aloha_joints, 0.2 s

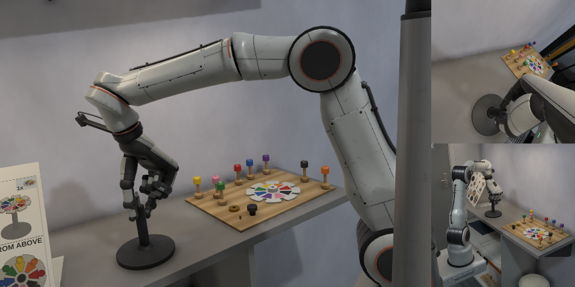R joints -39 13 88 -50 102 78, 511 300 113, -10 29 -95, 36 -88 -31, 10, tips 21 45 176, 22 88 177, 9 64 89, -14 61 80, -31 59 73. Torso joints 375. Base. Camera -257 548 469, 82 -51 -26, -55 -83 -10
[-0.684, 0.225, 1.533, -0.875, 1.780, 1.367, 0.08, 0.021, 0.045, 0.176, 0.022, 0.088, 0.177, 0.009, 0.064, 0.089, -0.014, 0.061, 0.080, -0.031, 0.059, 0.073, 0.375, 0.000, 0.000, 0.000]

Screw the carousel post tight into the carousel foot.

[-0.681, 0.300, 1.432, -0.916, 2.003, 1.646, 0.00, 0.024, 0.056, 0.173, 0.023, 0.082, 0.176, 0.009, 0.064, 0.089, -0.015, 0.060, 0.080, -0.030, 0.059, 0.073, 0.375, 0.000, 0.000, 0.000]
